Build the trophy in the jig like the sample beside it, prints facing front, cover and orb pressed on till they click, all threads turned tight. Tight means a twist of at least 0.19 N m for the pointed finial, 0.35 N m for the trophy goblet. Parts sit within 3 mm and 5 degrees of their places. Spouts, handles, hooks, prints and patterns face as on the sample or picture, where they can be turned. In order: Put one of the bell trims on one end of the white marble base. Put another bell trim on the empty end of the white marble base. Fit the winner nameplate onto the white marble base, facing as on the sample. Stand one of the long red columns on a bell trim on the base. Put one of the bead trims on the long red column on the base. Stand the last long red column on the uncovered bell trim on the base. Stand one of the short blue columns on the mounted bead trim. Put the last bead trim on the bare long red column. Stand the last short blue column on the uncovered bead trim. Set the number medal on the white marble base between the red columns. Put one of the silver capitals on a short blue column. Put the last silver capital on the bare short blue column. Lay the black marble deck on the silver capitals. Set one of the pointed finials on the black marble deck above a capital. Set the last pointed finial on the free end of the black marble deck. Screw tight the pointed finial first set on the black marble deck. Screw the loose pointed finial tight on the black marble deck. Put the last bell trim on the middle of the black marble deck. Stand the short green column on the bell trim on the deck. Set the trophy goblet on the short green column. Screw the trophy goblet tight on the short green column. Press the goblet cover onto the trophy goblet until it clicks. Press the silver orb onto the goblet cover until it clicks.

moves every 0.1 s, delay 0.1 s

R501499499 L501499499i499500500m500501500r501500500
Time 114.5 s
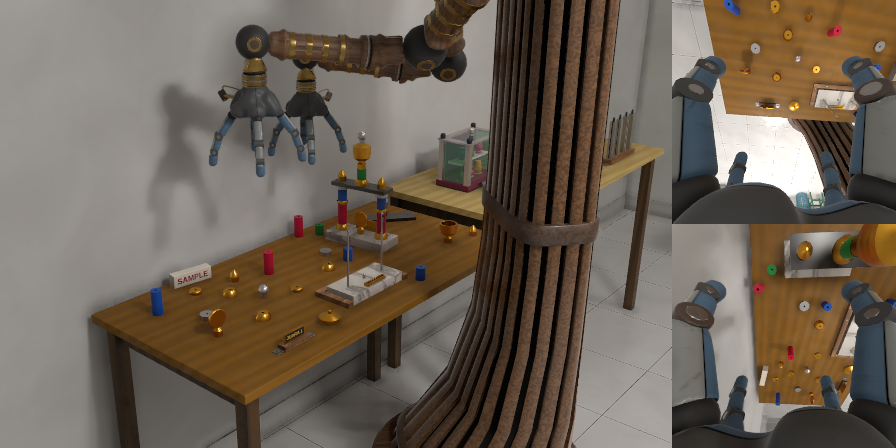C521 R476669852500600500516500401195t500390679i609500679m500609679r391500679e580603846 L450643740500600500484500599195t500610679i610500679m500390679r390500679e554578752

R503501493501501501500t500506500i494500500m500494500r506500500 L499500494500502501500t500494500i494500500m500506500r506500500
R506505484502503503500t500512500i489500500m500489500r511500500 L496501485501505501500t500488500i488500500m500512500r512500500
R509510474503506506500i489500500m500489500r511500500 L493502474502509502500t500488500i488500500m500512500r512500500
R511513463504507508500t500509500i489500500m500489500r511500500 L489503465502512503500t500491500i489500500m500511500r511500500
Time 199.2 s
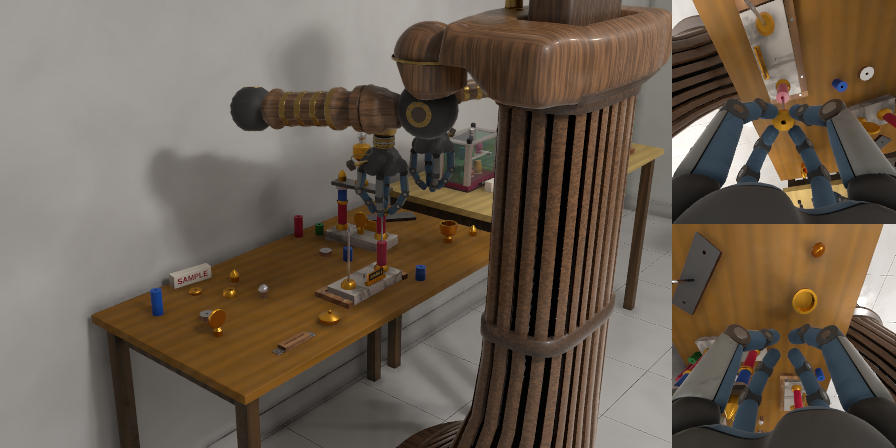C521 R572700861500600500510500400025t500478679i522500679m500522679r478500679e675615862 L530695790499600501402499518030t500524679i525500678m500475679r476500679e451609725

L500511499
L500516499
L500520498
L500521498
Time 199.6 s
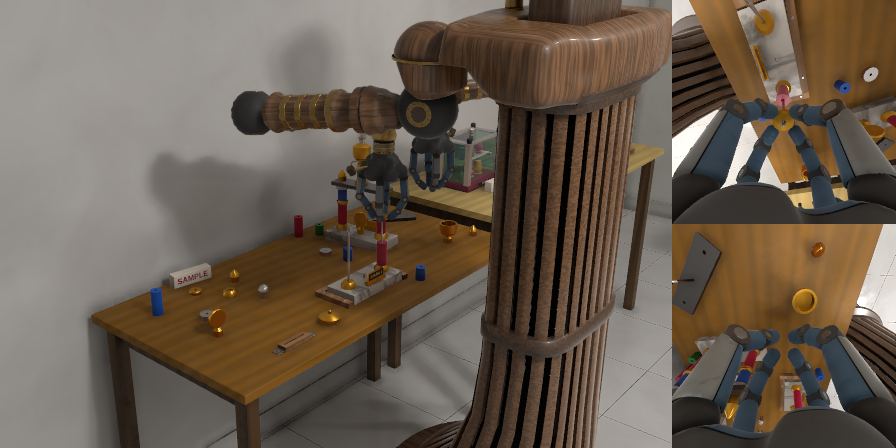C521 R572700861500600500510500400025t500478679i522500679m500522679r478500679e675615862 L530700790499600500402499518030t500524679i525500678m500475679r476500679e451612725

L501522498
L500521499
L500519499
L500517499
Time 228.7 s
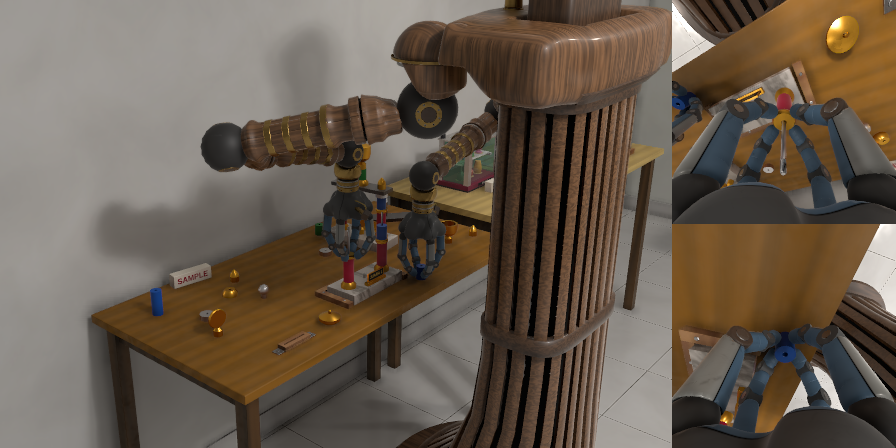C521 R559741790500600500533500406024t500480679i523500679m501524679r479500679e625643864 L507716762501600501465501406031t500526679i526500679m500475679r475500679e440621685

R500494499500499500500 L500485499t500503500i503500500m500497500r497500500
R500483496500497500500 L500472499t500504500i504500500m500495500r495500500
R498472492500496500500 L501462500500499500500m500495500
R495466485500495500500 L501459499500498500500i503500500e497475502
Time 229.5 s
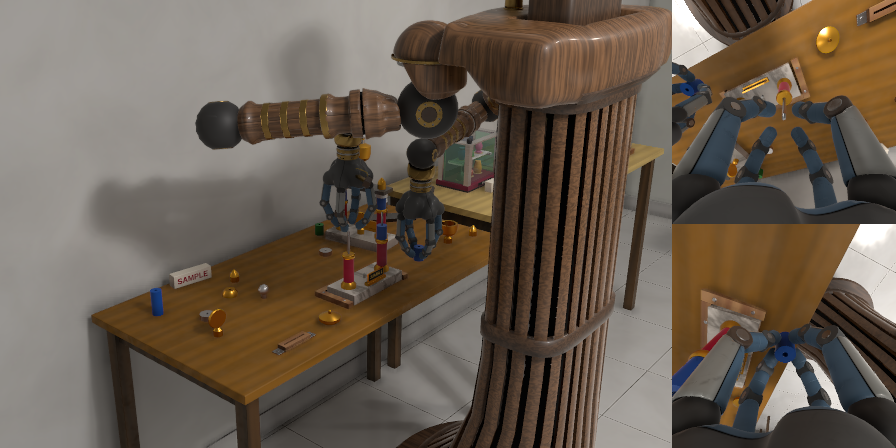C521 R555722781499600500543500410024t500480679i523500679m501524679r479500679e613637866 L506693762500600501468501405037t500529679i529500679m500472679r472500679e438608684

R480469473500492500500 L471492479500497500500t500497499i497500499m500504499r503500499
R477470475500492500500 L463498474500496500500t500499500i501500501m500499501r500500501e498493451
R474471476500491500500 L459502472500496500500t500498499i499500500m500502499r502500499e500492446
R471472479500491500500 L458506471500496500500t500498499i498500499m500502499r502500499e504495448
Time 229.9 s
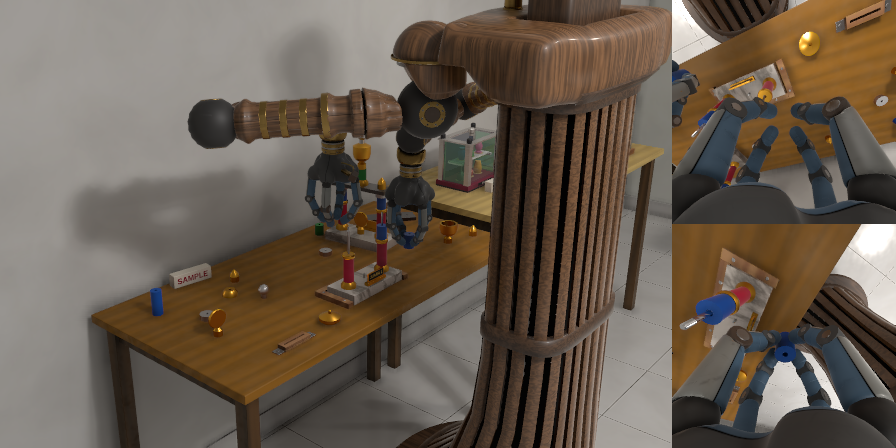C521 R546708770499600500554500416024t500480679i523500679m501524679r479500679e593635862 L495689754500600501473501404032t500527678i527500678m500475678r474500678e436604668

R469473483500492500500 L458508471499496500500t500501500i501500500m499500500r499500500e506497451
R467474487500492500500 L459510472500496500500t500499499i498500499m500502499r502500499e509499455
R465475490499492501500 L459510473500495501500t500499500e510500458
R464477493499493501500 L459512473500495501500e511501461
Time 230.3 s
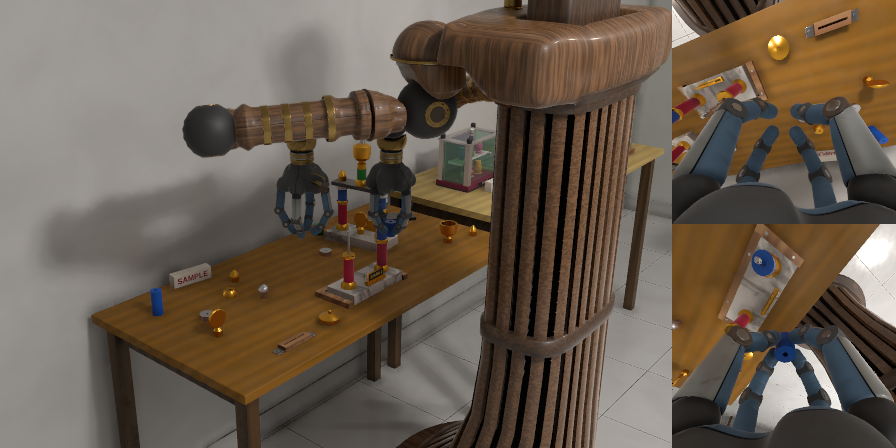C521 R532696762500600500564500424024t500480679i523500679m501524679r479500679e575628856 L476692741501600501478501402031t500527678i526500677m500476678r475500677e439602645

R464479497500493501500e477487491 L460512473500495501500e512500465
R466483501500494500500 L460514472499496501500m500501500r501500500e511502468
R469487504500495500500 L460514473500496500500i499500500e512504472
R474492505500496501500 L461515474500495500500e511503475
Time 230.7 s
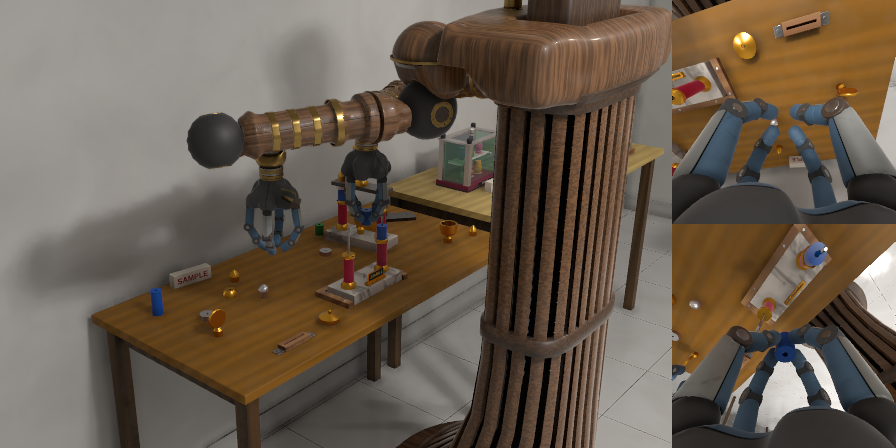C521 R516687760500600500572500431024t500480679i523500679m501524679r479500679e564622852 L457698728501600500485501401028t500525678i525500677m500477677r476500677e445602628

R481498505500497501500 L462517474500496501500e510504479
R489501504500498501500 L462518474500496501500t500502501i502500502m500496502r496500502e509507484
R495503503 L463520475499496501500e508509485
Rt500503499i495501498m499495498r505499497 L466524477499496501500r497500502e506512490
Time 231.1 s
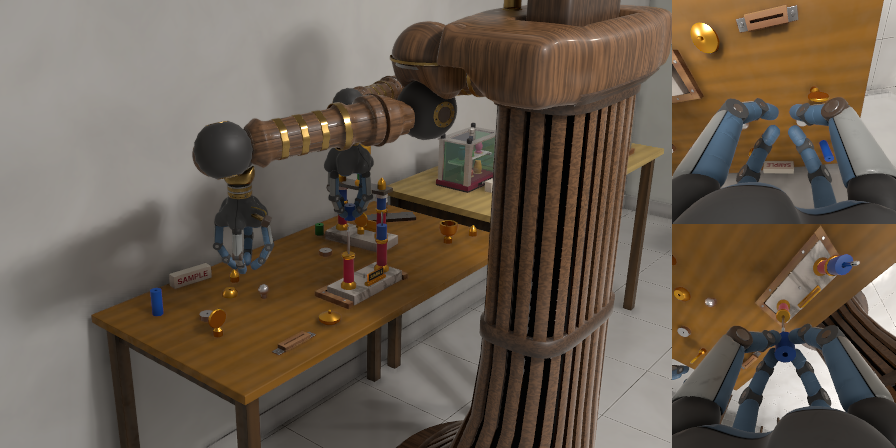C521 R507685762500600500576500435024t500480679i523500679m501524679r479500679e561619850 L439706717501600501492501400028t500525678i525500677m500477677r477500677e450604617

R501500500500500501500 L470525480500497501500e505513493
L479524485500498501500e503512497
L487521490500498501500
L494516496
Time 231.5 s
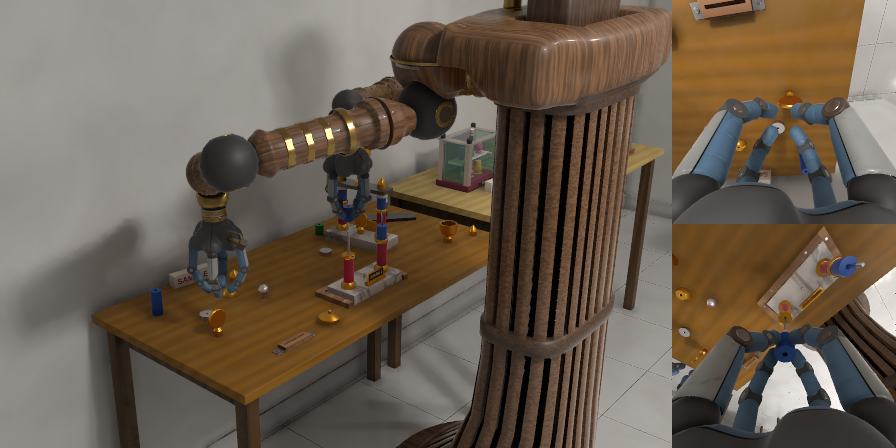C521 R506686762499600500576500435024t500480679i523501679m500524679r479500679e561620850 L426717707501600500496500400033t500527678i527500679m500474679r473500679e453609614

L499510499500499501500
L501504500
hold
hold
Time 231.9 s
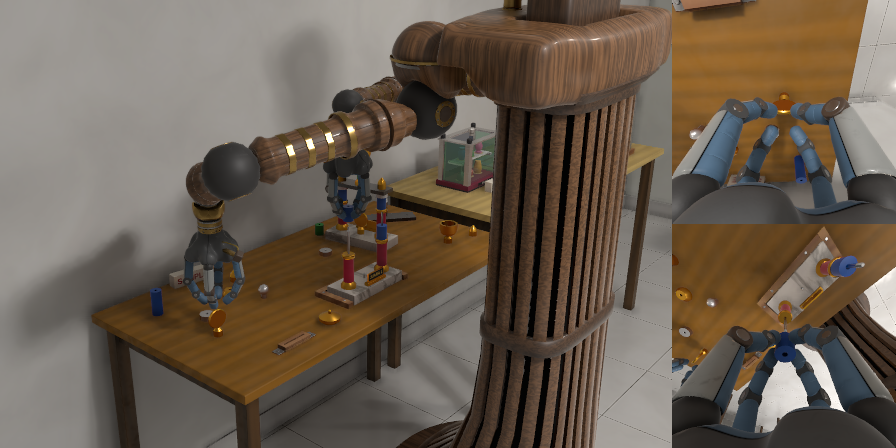C521 R506686762499600500576501435024t500480679i523501679m500524679r479500679e562620850 L424723706501600500498501400033t500527678i527500679m500474679r473500679e453612614

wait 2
R502500501 L501498501
hold
L502498501
hold
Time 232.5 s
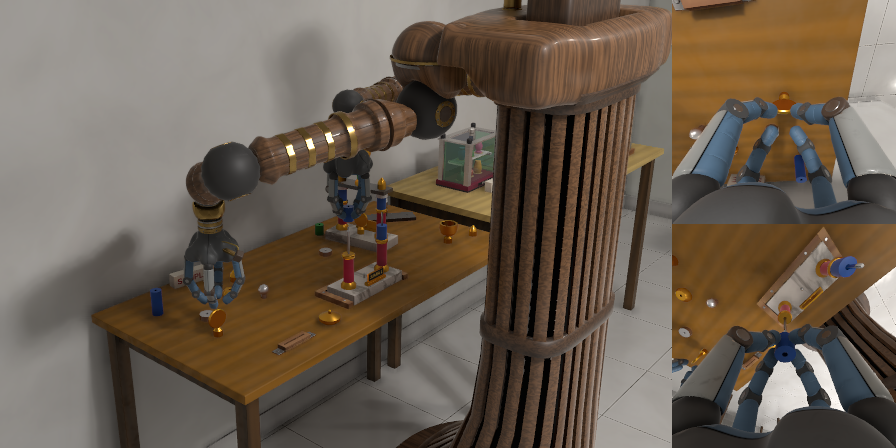C521 R506686762499600500576501435024t500480679i523501679m500524679r479500679e562620851 L424723706501600500498500400033t500527678i527500679m500474679r473500679e453612614

hold
hold
R502502500 L501502500
R502505500 L501505500
R502507500 L501508500
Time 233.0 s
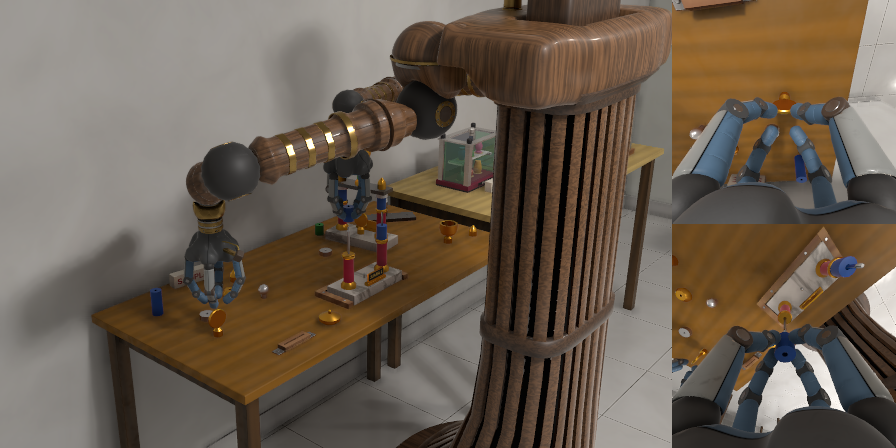C521 R506687762499600500576501435024t500480679i523501679m500524679r479500679e562620851 L424723706501600500498500400033t500527678i527500679m500474679r473500679e453613614

R502508500 L501511500
R502508500 L502513500
R501506500 L502513500500499501500
R501504500 L501509500
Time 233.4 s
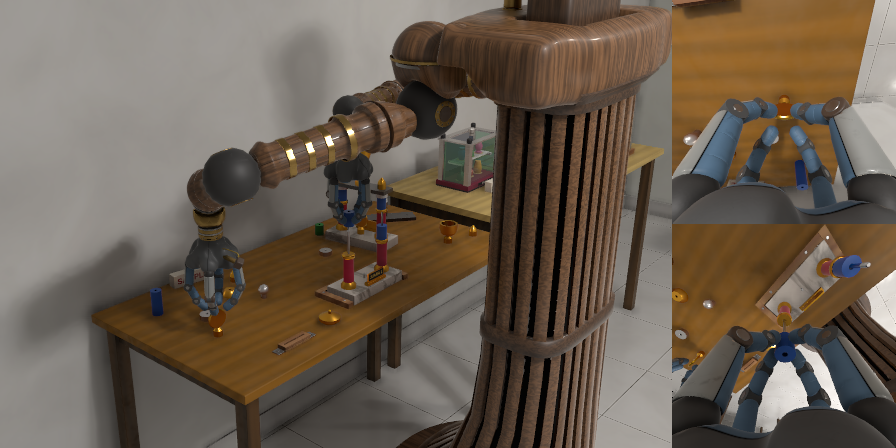C521 R506690762499600500576500435024t500480679i523501679m500524679r479500679e562622850 L424728706501600500498500400033t500527678i527500679m500474679r473500679e453616615

R502503500 L501505500
R502502500 L501502500
hold
L502499500
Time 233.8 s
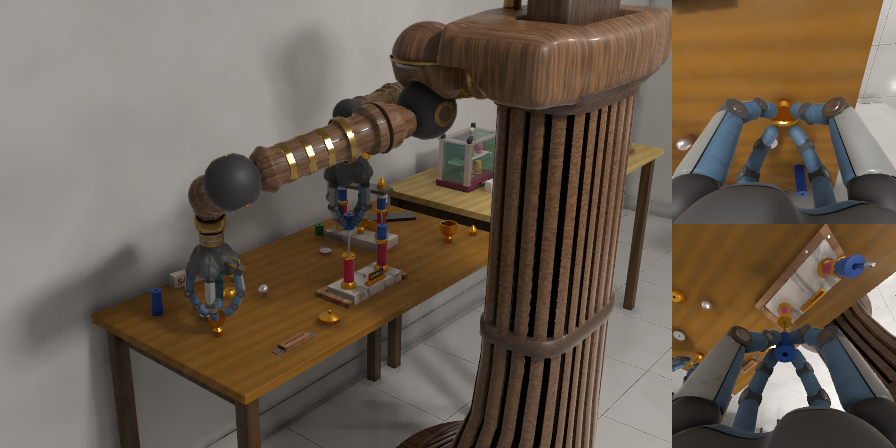C521 R506692762499600500576500435024t500480679i523501679m500524679r479500679e563623850 L424731706500600500499500400033t500527678i527500679m500474679r473500679e453618615

Rt500503498i495499497m500496498r505501498
hold
hold
R501503500 Lt500496500i495500500m500505500r505500500
R501507500
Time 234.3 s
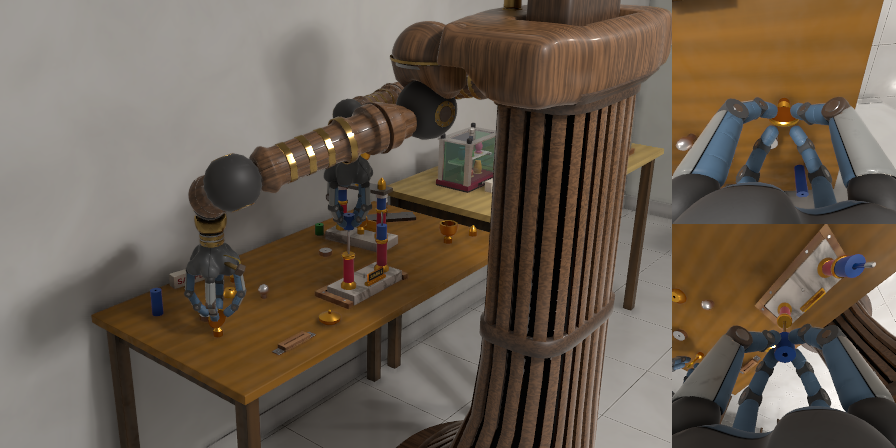C521 R506692762499600500576501435024t500480679i522500679m500524679r479501679e563623850 L424731706500600500499500400033t500527678i527500679m500474679r473500679e454618615

R502513500 L501499500t500496500i495500500r506500500
R502518500 Lt500496501i494500500m500505500r506500500
R501521500 Lt500496501i495500500m500505500r506500500
R501522500 Lt500495500i494500500m500505500r506500500
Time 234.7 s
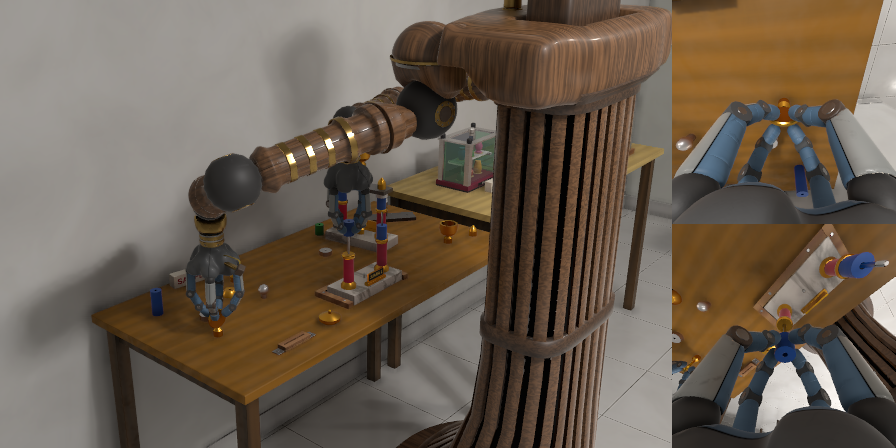C521 R506698762499600500576500435024t500480679i522500678m500524679r479501679e563626850 L424731706500600500499500400024t500522679i521500679m500479679r479500679e454618615

R501521500i495501498m500495498r505499497 Lt500494500i494500500m500506500r506500500
R502520500 Lt500494499i499500499m500501499r507500499
R502515500 Lt500497498i495500497m500505497r506500497
R501509500 Lt500497497i494500496m500506496r506500496
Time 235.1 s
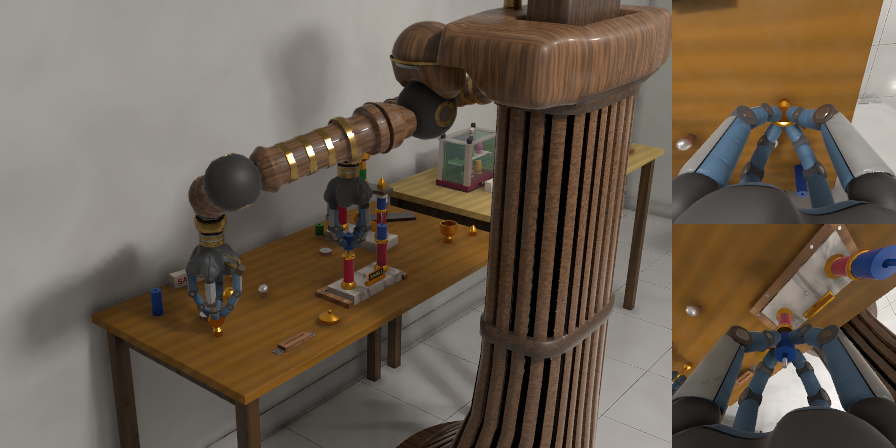C521 R506707762500600500576500435024t500480679i523500679m500523679r479500679e565632849 L424731706500600500499500400016t500518680i518500680m500482680r484500681e454618615

R501504500 Lr505502496
Lm500504498
Li495499498
hold
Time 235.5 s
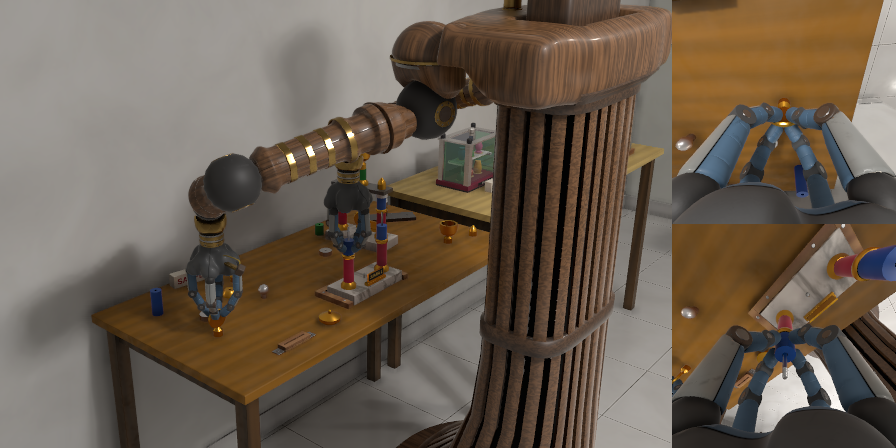C521 R506710762499600500576500435024t500480679i523500679m500523679r479500679e565633848 L424731706500600500499500400014t500518679i517501679m500483678r484500679e453618615

Ri496500499m500497499r504500499 L501498500
Rt500501500i499500500m500499500r501500500 L501493500499501500500
R501500500t500499500i501500500m500501500r499500500 L502486502500503500500
Rt500498500 L506479509500508500500e494485505
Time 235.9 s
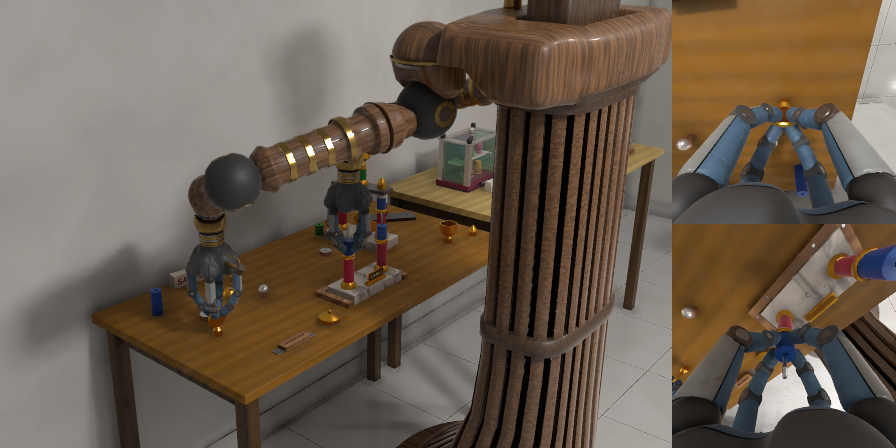C521 R506710762499600500576501435024t500480679i523500679m500524679r479500679e565633848 L424730706500600500498500400014t500518679i517500679m500483679r484500679e453618615

R502497500i502500499m500502499r498500499e497496500 L509474515500514500500e491481512
R502491500t500497500i503500500m500503500r497500500 L512475521500517500500e489483516
R501484500t500493500i506500500m500506500r494500500 L514478523500518500500i495498497m502504498
R501473500500503500500t500494500i504500500m500504500 L516481524500518500500
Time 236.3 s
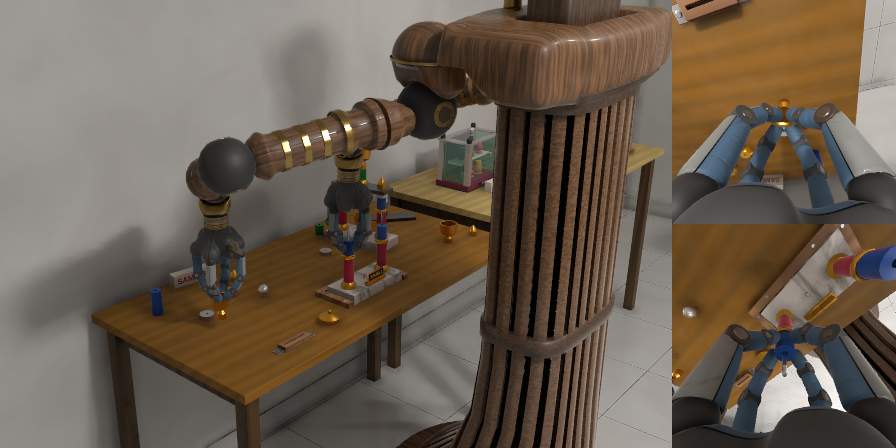C521 R506709762499600500576501435028t500478679i525500679m500526678r477500679e564632849 L427721712500600500480500402014t500518679i517500679m499483679r484500679e450610618

R502465500500507500500t500497500i501500500m500501500r498500500 L517482523500518500500
R502464500500509500500t500495500i505500500m500504500r494500500 L518483522500518499500
R501469503500510500500t500493500i507500500m500506500r493500500 L518485522500518499500
R499479511500510500500 L518486521500518500500e491490521
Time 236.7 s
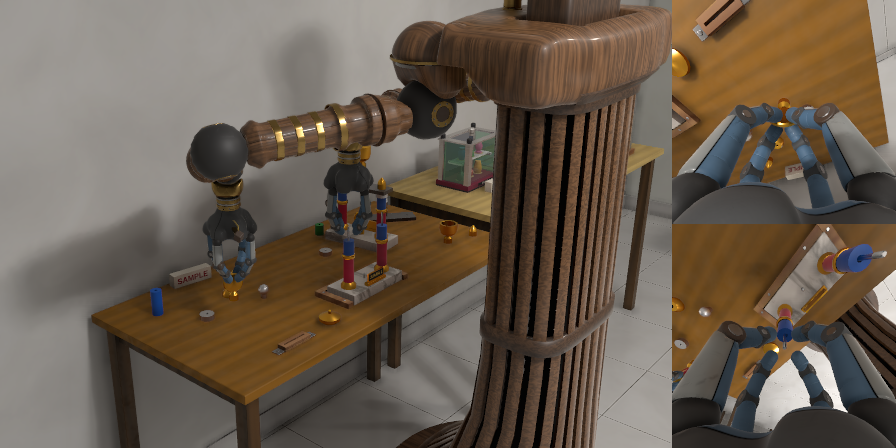C521 R506695762499600500570501428038t500472679i528500679m500529679r472500679e563626850 L434713723500600500454500411014t500518679i517500679m500483679r484500679e446606626

R497489521500511499500 L519486521500518500500
R494498531500514499500 L519487520500518500500
R493505537500517500500e521501513 L519488519500518500500
R493510539500518500500 L519488519500518499500
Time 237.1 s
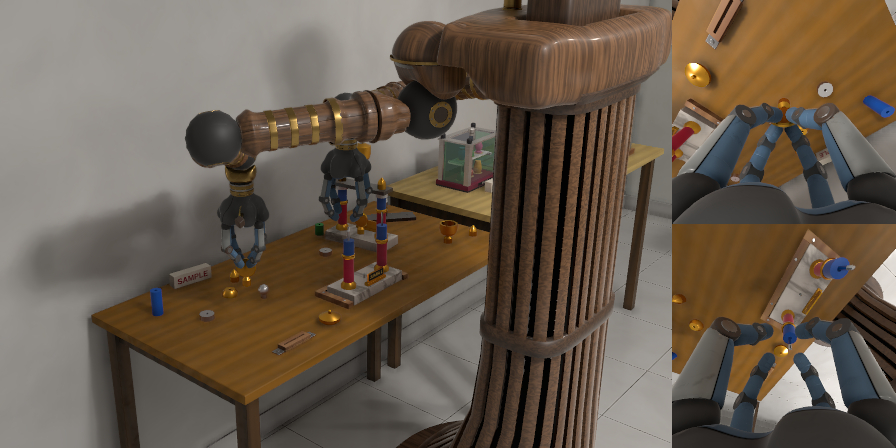C521 R505689768499600500558500419050t500465679i535500679m500535679r466500679e568625853 L441708731500600500433500425014t500518679i517500679m500483679r484500679e443601634

R493512538500518500500 L519488519501518499500
R493514536500518500500 L520489518501518500500
R494515535501518501500 L520490517500518500500e494492522
R494515535501518501500e516508505 L520490517500518500500
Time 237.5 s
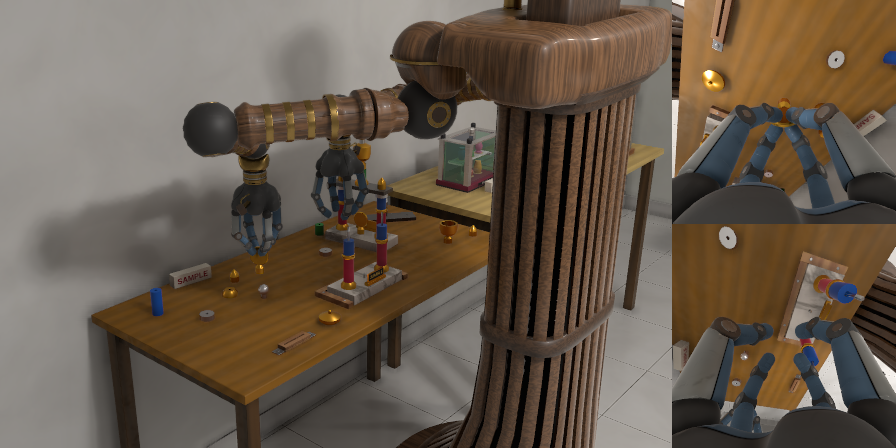C521 R500695787500600499530499405050t500465679i535500679m500535679r466500679e577627858 L449703740501600500414501450014t500518679i517500679m500483679r484500679e440599642

R494516535500519500500e515507504 L521490517500518499500
R494516534500519500500 L522490516500518499500
R494518533501518501500 L522491516500518500500
R494518532501518501500 L521491516501517500500
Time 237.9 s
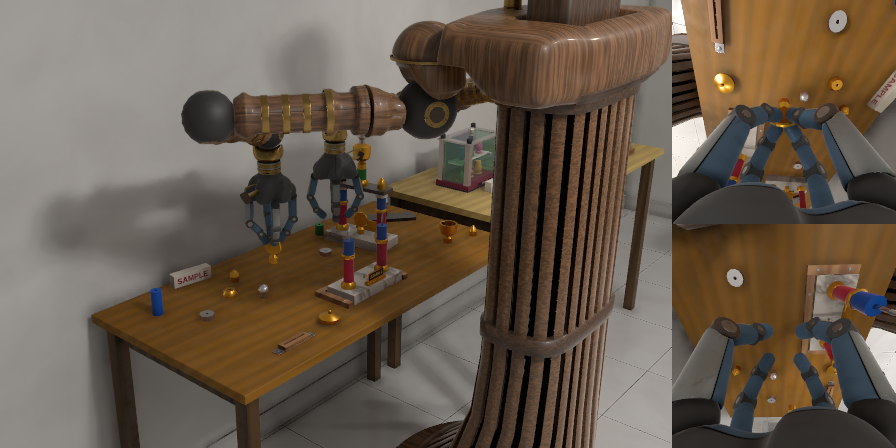C521 R497703803500600499502499400050t500465679i535500679m500535679r466500679e584631860 L458699748501600500403501476014t500518679i517500679m500483679r484500679e438595651

R494519532500518500500 L522492515501518500500
R494520532500518500500 L523493514500518500500
R494522532501518501500 L522493514500518500500
R494525532501518501500e505511497 L523493514500518499500
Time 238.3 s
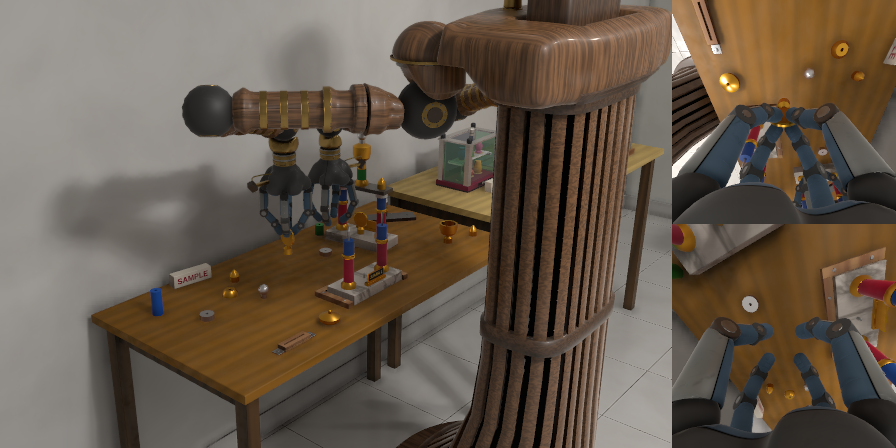C521 R493711817501600499474499403050t500465679i535500679m500535679r466500679e589637860 L467696755501600500400501503014t500518679i517500679m500483679r484500679e437594660

R495527531500518500500e503511496 L524493514500518499500
R495530528500517500500 L524494514500518500500
R496531524501516501500 L524495513500518500500e500497525
R497528516501513501500 L525496512500518500500e501498526
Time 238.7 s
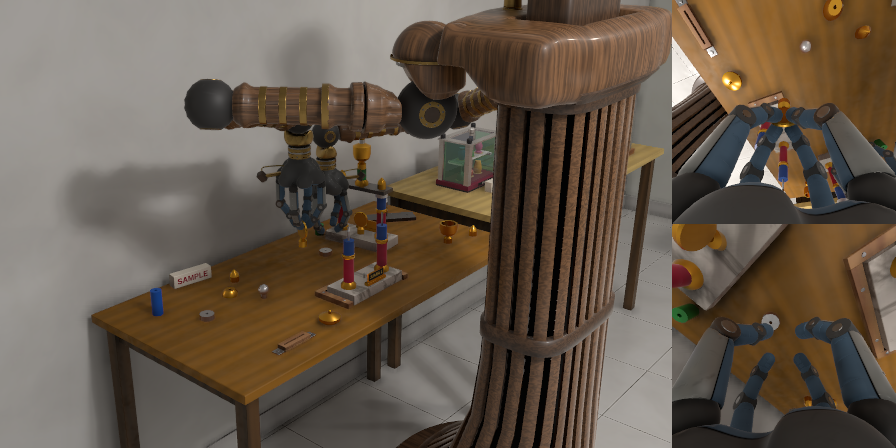C521 R490724831501600499449499414050t500465679i535500679m500535679r466500679e590642858 L477693761501600499405502531014t500518679i517500679m500483679r484500679e436593670

R499523509501510501500 L526496512501518500500t500498499i496498498m503504498r506502497e502499526
R500517503501506501500 L526497511501518499500
R501510501501503500500 L526499510500518499500
R501504499 L527501510500518500500
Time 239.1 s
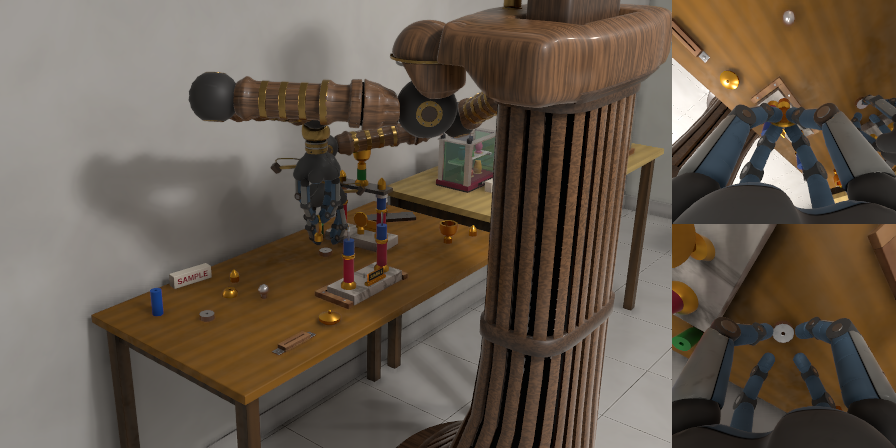C521 R489735836500600499436500423050t500465679i535500679m500535679r466500679e591648855 L488692767502600499417502556015t500518679i517500679m500483679r484500679e437592681

R500501499500501501500 L528502511500518500500
L528504510500518499500
R501499500 L528506508501518499500e507506527
L528510507501518500500e508505529
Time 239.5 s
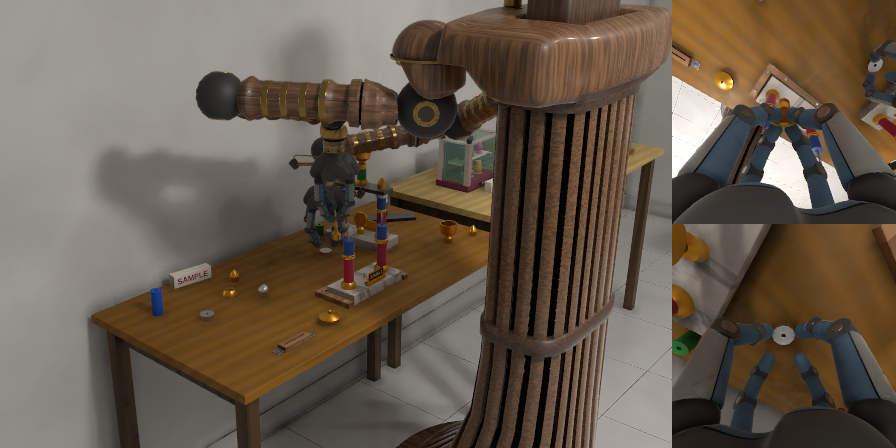C521 R489736836500600499435499424050t500465679i535500679m500535679r466500679e591649855 L500693772502600499436502577015t500518679i517500679m500483679r484500679e438594693

L527513506501517500500
L525517506501517500500
L522522504500518500500
L518526502500518499500
